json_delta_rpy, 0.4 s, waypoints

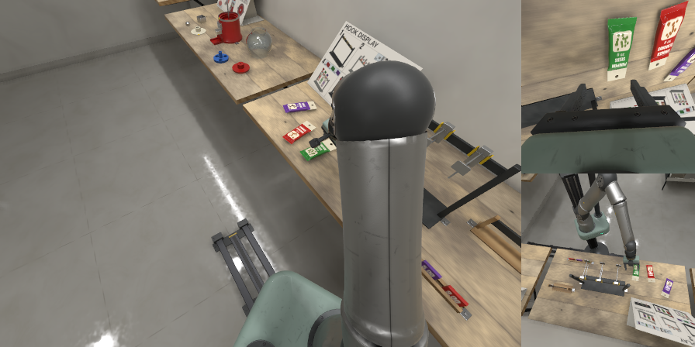R 597 220 93, 44 3 -90, 45 86 25, 82. Base. Camera -6 186 693, 49 28 -83, 49 -87 0

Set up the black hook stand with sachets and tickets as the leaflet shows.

{"arm": {"position": {"x": 15.4, "y": 45.6, "z": -25.5}, "rotation": {"roll": -11.3, "pitch": 8.5, "yaw": -5.4}}, "base": {"forward": -0.1, "left": 0.0, "turn_left": 0.0}}
